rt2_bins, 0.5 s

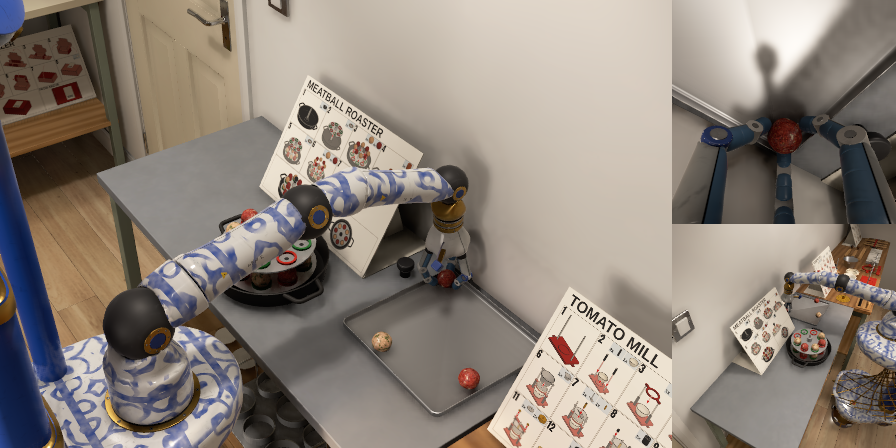R 735 9 26, 9 1 -100, -9 100 0, 36, tips 0 -25 147, 24 14 146, -22 13 147. Base. Camera -262 -990 1235, 46 65 -61, 82 -58 0

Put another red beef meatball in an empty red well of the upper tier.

0 125 130 147 128 128 128 222 128 134 125 119 123 124 137 123 123 128 128 128
